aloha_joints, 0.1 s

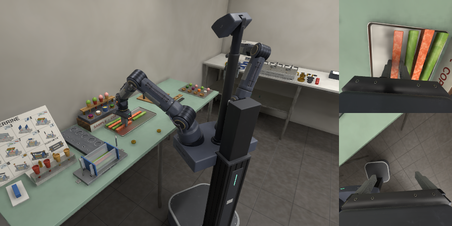R joints 7 5 -11 88 -18 81 -16, 386 -406 315, 0 0 -100, 0 -100 0, 110. L joints 32 44 6 81 -29 49 110, 495 440 28, 0 -1 -100, 87 49 0, 20. Torso joints 581. Base. Camera -797 742 888, 77 -40 -50, -44 -90 3
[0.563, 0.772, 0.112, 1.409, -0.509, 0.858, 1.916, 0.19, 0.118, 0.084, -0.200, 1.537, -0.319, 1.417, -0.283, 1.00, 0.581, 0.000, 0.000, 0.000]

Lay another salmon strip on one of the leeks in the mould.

[0.558, 0.761, 0.114, 1.409, -0.505, 0.870, 1.915, 0.00, 0.118, 0.084, -0.200, 1.538, -0.319, 1.417, -0.284, 1.00, 0.581, 0.000, 0.000, 0.000]
